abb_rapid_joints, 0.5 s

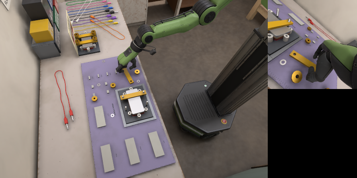R joints 43 -8 43 -48 -10, 702 -46 30, 2 1 -100, 97 23 2, 17, tips 17 24 106, 17 69 108, 6 43 74, -10 40 66. Torso joints 804. Base. Camera 777 477 728, -11 -50 -86, -98 21 1
MoveAbsJ [42.9,-8.4,42.9,-48.1,-9.9], vmax, fine, tool0;
g_MoveTo 17.1;
Set_thumb [16.9,24.1,106.1];
Set_index [16.9,69.4,107.9];
Set_middle [5.7,43.2,73.8];
Set_ring [-10.0,39.8,65.5];
Set_torso [803.8];
Set_base [0.0,0.0,0.0];

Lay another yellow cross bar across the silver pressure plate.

MoveAbsJ [44.2,-8.4,38.3,-44.8,-9.5], vmax, fine, tool0;
Set_thumb [16.8,24.5,106.0];
Set_index [16.5,69.4,107.8];
Set_middle [5.7,43.2,73.9];
Set_ring [-10.0,39.9,65.2];
